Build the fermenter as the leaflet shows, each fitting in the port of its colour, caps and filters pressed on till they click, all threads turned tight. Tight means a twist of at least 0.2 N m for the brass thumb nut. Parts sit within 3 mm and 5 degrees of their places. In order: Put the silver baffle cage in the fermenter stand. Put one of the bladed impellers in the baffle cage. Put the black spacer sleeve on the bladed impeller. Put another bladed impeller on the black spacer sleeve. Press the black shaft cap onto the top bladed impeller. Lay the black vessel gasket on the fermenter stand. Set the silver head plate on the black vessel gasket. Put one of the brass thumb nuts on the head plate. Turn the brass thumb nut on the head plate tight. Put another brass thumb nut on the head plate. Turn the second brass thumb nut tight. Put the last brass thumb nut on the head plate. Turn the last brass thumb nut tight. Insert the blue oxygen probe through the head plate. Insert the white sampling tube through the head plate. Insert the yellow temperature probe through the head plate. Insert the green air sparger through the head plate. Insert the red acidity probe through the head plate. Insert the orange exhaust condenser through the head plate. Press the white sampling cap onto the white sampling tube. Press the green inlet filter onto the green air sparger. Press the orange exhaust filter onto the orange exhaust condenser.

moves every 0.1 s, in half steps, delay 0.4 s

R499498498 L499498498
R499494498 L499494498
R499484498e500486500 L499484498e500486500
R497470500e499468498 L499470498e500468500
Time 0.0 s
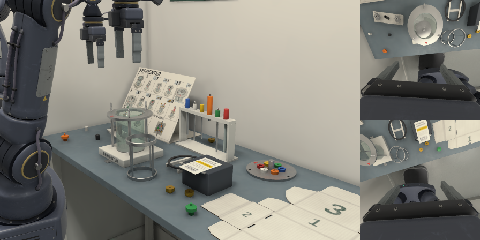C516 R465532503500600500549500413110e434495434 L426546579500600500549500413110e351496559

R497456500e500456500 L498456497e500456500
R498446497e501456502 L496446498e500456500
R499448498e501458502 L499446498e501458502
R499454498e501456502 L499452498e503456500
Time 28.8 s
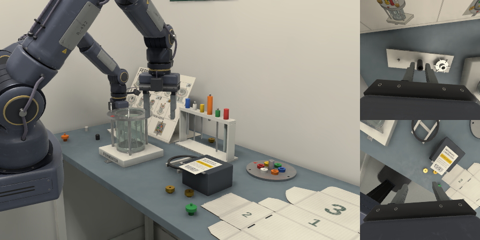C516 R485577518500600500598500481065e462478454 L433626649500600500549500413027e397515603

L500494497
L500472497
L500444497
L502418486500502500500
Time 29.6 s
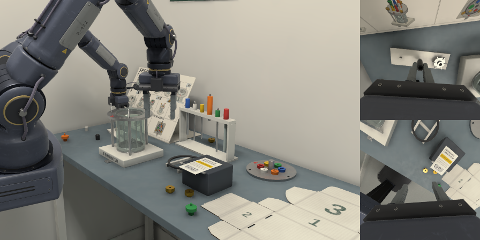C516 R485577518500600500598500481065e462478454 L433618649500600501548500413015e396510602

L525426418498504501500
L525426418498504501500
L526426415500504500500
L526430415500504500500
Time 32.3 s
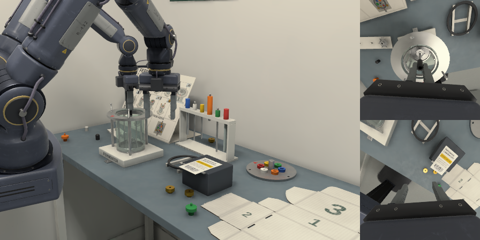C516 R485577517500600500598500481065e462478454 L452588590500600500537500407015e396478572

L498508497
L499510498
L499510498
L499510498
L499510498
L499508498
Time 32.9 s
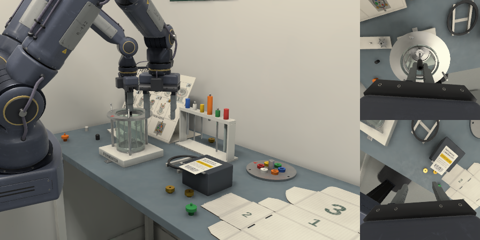C516 R485577517500600500598500481065e462478454 L452590590500600500537500407015e396479572

hold
hold
hold
L499518498
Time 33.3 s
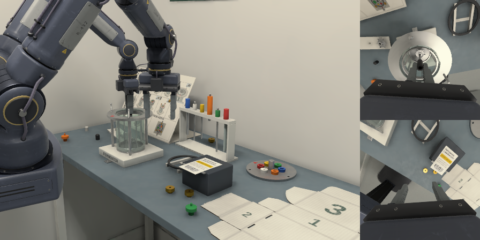C516 R485577517500600500598500481065e462478454 L452592590500600500537500407015e397480573

L499540498
L499560498
L499564498
L499556498
L499538498
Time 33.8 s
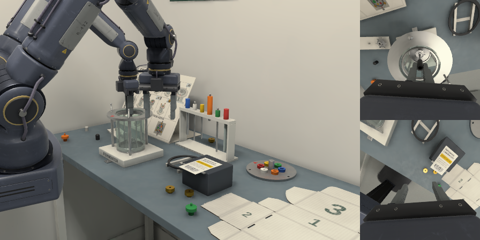C516 R485577517500600500598500481065e462478454 L452594590500600500537500407015e398480573

L499522498
L499512498500500500510
L499506498500500500509
hold
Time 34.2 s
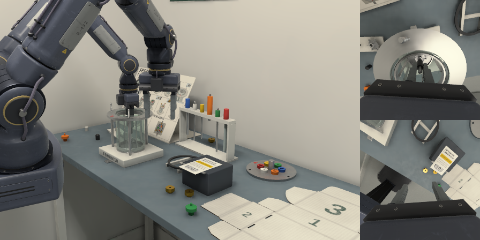C516 R485577517500600500598500481065e462478454 L452606590500600500537500407015e405486576

hold
hold
hold
L497494500
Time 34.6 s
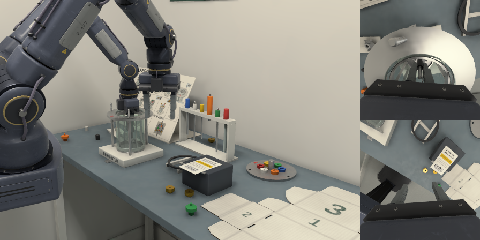C516 R485577517500600500598500481065e462478454 L452610590500600500537500407015e407488576

L497474500
L499450498
L499424498
L499406498
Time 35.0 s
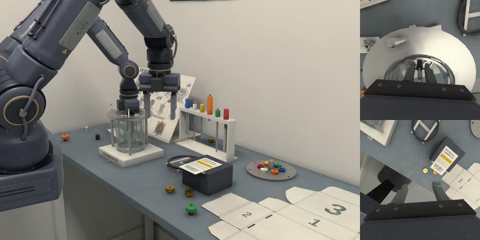C516 R485577517500600500598500481065e462478454 L453610590500600500537500407024e407489576

L498406504
L495422511
L490448531
L486472556500502500503
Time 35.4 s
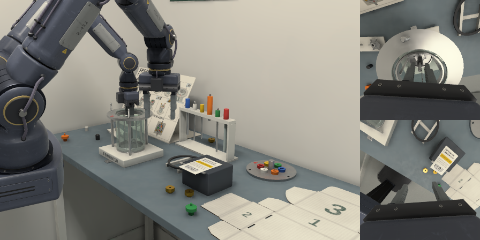C516 R485577517500600500598500481065e462478454 L452601590500600500537500407024e402484574

L478492579
L474500595500500500500
L473508597
L472518596
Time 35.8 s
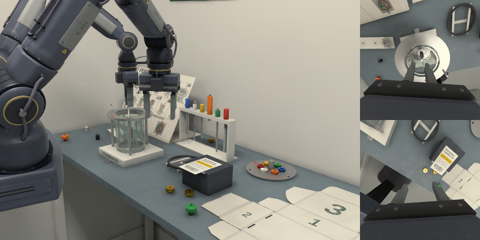C516 R485577517500600500598500481065e462478454 L452584593500600500537500407024e393477572

L475536589
L478554579
L481572567
L485582552
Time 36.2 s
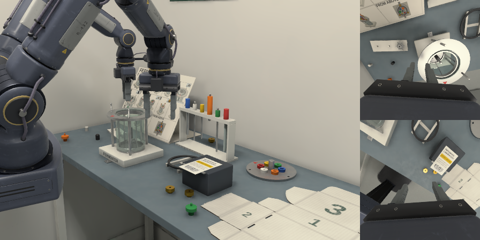C516 R485577517500600500598500481065e462478454 L447584612500600500537500407027e391481579

L488588535
L492586523
L495566511
L498546504
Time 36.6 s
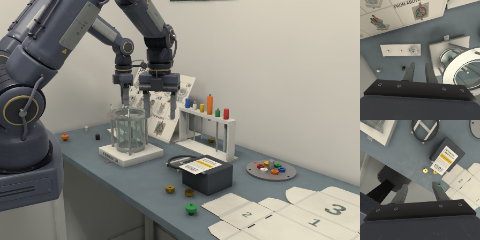C516 R485577517500600500598500481065e462478454 L443595629500600500537500407027e394490589

L499526498
L499514498
hold
L499500498
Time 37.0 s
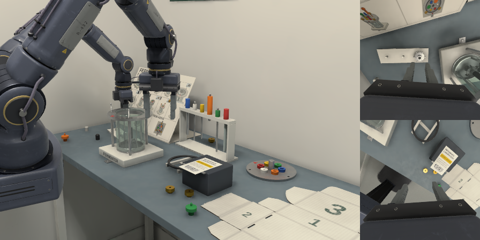C516 R485577518500600500598500481065e462478454 L441613635500600500537500407027e398501595

hold
hold
hold
L499518498
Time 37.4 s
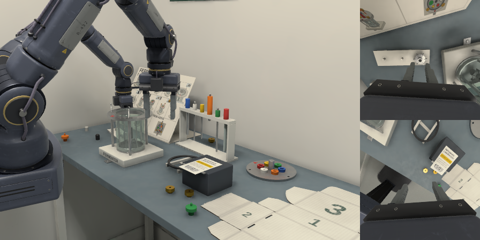C516 R485577517500600500598500481065e462478454 L441617635500600500537500407027e399504596

L499538498
L499544498
L499536498
L499524498
L499514498
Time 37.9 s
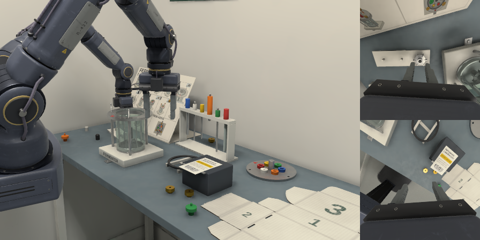C516 R485577517500600500598500481065e462478454 L441620635500600500537500407027e399505597

L499506498
hold
hold
L499498498500500500473
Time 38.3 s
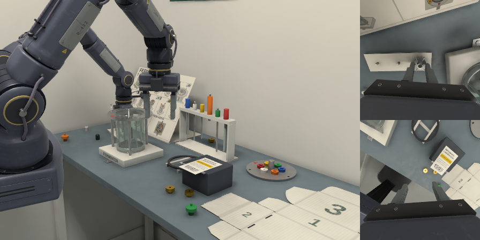C516 R485577518500600500598500481065e462478454 L441627635500600500537500407027e401510599

hold
hold
hold
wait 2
L500494497
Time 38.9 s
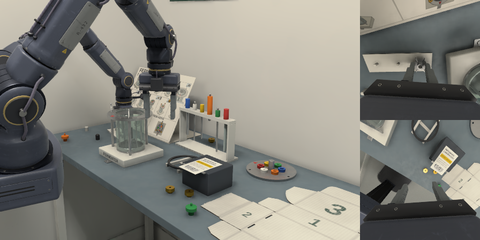C516 R485577517500600500598500481065e462478454 L441627635500600500537500407022e402511599

L500474497
L499448498
L498420497
L500400493
L504392485
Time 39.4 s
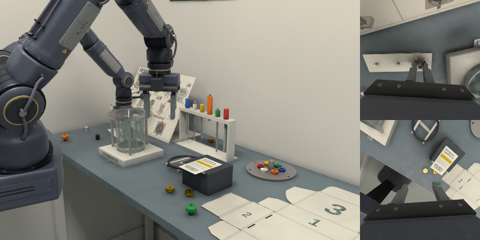C516 R485577518500600500598500481065e462478454 L441627635500600500537500407015e402511599

L504394478
L507396468e470444468
L508404460
L514410444
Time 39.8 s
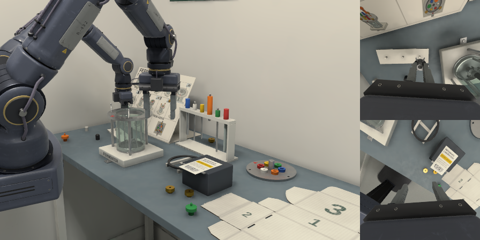C516 R485577518500600500598500481065e462478454 L441610634500600500537500407015e398501595

L518424428
L520444415
L522462403
L526480398
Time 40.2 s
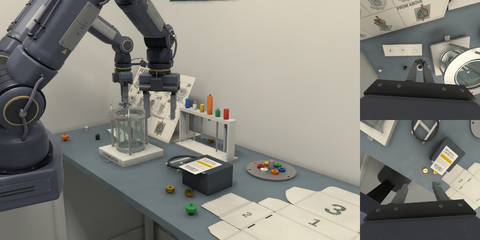C516 R485577517500600500598500481065e462478454 L443589628500600500537500407015e391488588

L526492398
L523500408
L517508424
L511526450
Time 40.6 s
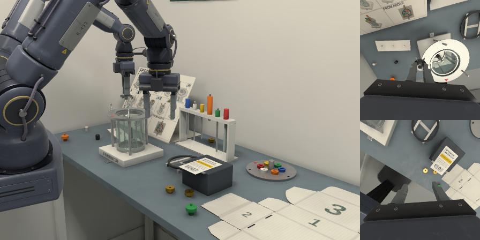C516 R485577517500600500598500481065e462478454 L447579610500600500537500407015e388479579

L505540472
L500544490
L498538497
L499528498
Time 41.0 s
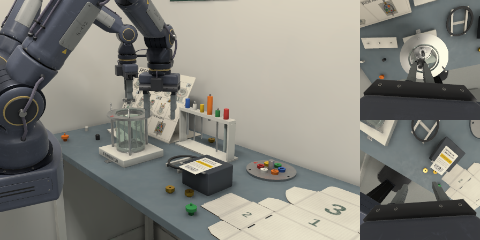C516 R485577517500600500598500481065e462478454 L452580592500600500537500407015e390476572

L499514498
L500506500
hold
hold
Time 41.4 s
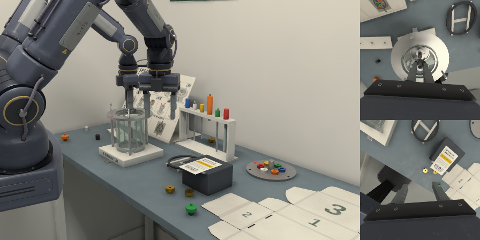C516 R485577517500600500598500481065e462478454 L452589590500600500537500407015e395478573

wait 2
L497500500
L496502498
L496506498
L499508498
L499510498
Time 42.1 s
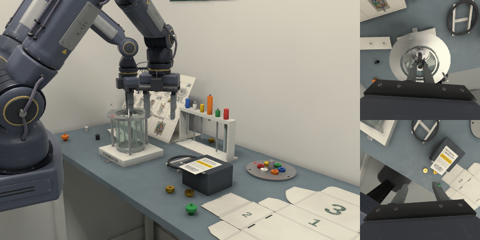C516 R485577517500600500598500481065e462478454 L453590590500600500537500407015e396479573

L499510498
L499510498
L499508498
hold
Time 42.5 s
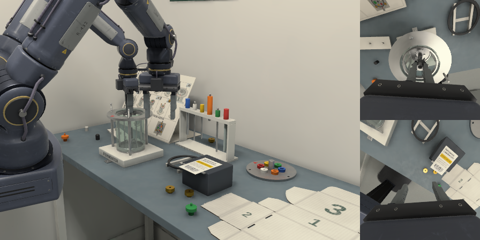C516 R485577517500600500598500481065e462478454 L452592590500600500537500407015e396480574

hold
hold
L499514498
L499528498
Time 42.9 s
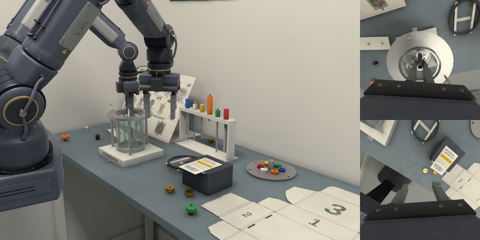C516 R485577517500600500598500481065e462478454 L453594590500600500537500407015e398481574

L497530500
L497524500
L499518498
L499512498500500500510
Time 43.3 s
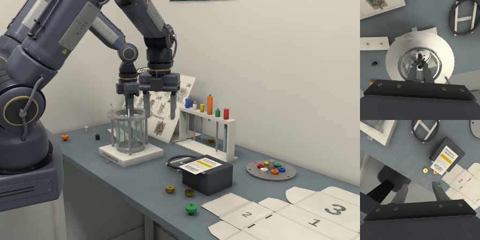C516 R485577517500600500598500481065e462478454 L453596590500600500537500407015e398481574

L499504498500500500509
hold
hold
hold
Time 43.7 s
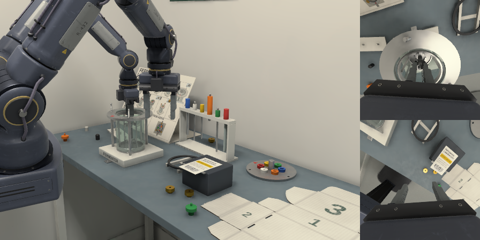C516 R485577517500600500598500481065e462478454 L453601590500600500537500407015e401484576

hold
L497494500
L497472500
L499446498
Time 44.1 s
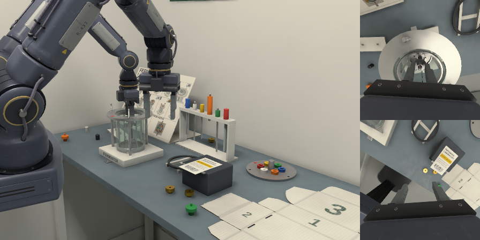C516 R485577517500600500598500481065e462478454 L453602590500600500537500407024e402484576

L499428498
L493422505
L477434523
L461446542500500500504
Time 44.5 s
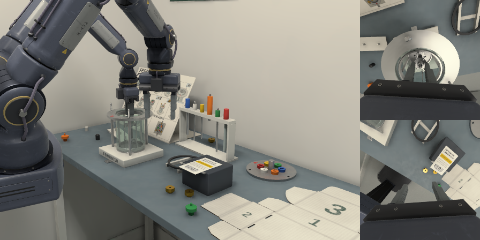C516 R485577517500600500598500481065e462478454 L452598590500600500537500407024e401483575

L446460558
L438472568
L433502572
L433532572
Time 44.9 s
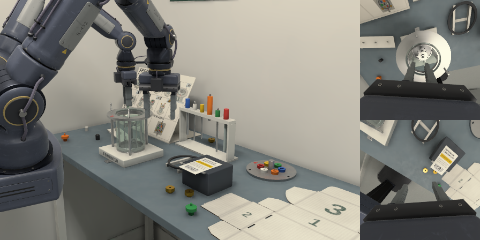C516 R485577517500600500598500481065e462478454 L450584593500600500537500407024e392477573

L435554568
L439566566
L444572562
L445572561
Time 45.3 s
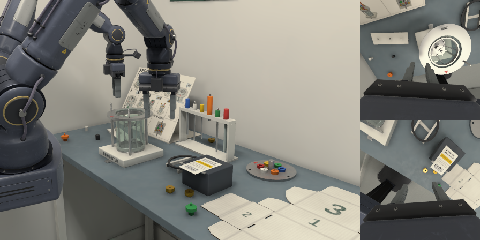C516 R485577517500600500598500481065e462478454 L437581608500600500537500407028e382475576

L444572559
L444572559
L451570555
L456564546
